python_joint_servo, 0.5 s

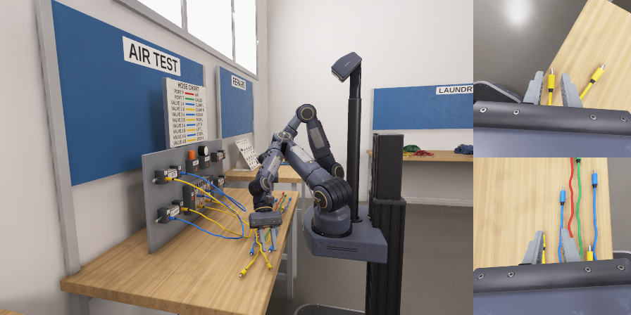R joints -50 34 -42 118 -42 54 127, 391 -259 111, 5 -58 -82, -100 -8 0, 26. L joints -47 72 -96 129 37 38 56, 269 405 73, -25 52 -82, 90 43 0, 26. Torso joints 468. Base. Camera 98 1299 511, 30 -95 -14, -96 -29 -3
right.servo_j([-0.866, 0.588, -0.729, 2.058, -0.741, 0.939, 2.220])
right.gripper.move(0.026)
left.servo_j([-0.828, 1.261, -1.669, 2.259, 0.653, 0.655, 0.972])
left.gripper.move(0.026)
torso.move(0.468)
base.move(0.000, 0.000, 0.000)

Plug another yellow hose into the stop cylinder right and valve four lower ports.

right.servo_j([-0.729, 0.841, -0.688, 2.012, -0.734, 0.714, 2.302])
left.servo_j([-0.762, 1.280, -1.551, 2.264, 0.722, 0.565, 0.984])
